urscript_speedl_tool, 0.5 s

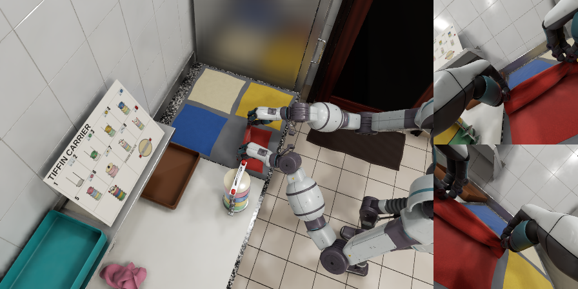R 180 1451 996, -48 85 20, -85 -51 13, 0, tips 22 50 154, 30 68 155, 5 61 154. L 128 1453 802, -49 85 21, 79 53 -32, 0, tips 23 -57 152, 30 -75 153, 5 -63 154. Base. Camera 1519, 0 86 51, 100 0 0

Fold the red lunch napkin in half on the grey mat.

speedl(in_tool([0.005, -0.029, 0.005, -0.33, -0.07, 0.00]), a=5) # right
rq_move(254) # right
set_thumb([0.000, 0.000, 0.000]) # right
set_index([0.000, 0.000, 0.000]) # right
set_middle([0.000, 0.000, 0.000]) # right
speedl(in_tool([-0.001, 0.028, 0.005, 0.33, 0.00, 0.01]), a=5) # left
rq_move(255) # left
set_thumb([0.000, 0.000, 0.000]) # left
set_index([0.000, 0.000, 0.000]) # left
set_middle([0.000, 0.000, 0.000]) # left
set_base([0.000, 0.000, 0.000])
